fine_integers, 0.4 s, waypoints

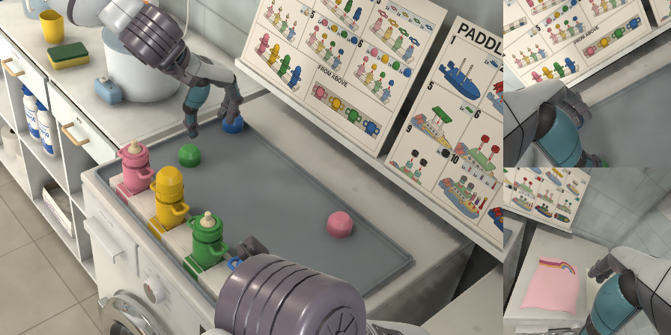R 769 -378 304, 1 0 -100, 100 0 1, 119, tips 21 -14 152, 30 130 154, 6 130 154. L 764 349 122, 0 -1 -100, -88 -48 0, 63, tips 21 -16 154, 34 -100 155, 9 -100 155. Camera 531 -653 912, 23 71 -66, 96 -26 6
76937,-37808,30398,22178,22196,79,11900,2129,-1356,15192,2994,12963,15359,574,13032,15450,76385,34950,12234,26956,-16056,121,6343,2139,-1582,15350,3362,-9970,15482,856,-9961,15472

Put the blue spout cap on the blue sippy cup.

76974,-37773,30353,22182,22205,71,11900,2125,-1353,15192,2996,12954,15362,572,13023,15453,84274,46453,6832,29108,-12031,145,6346,2152,-1541,15346,3411,-10001,15481,892,-10003,15470
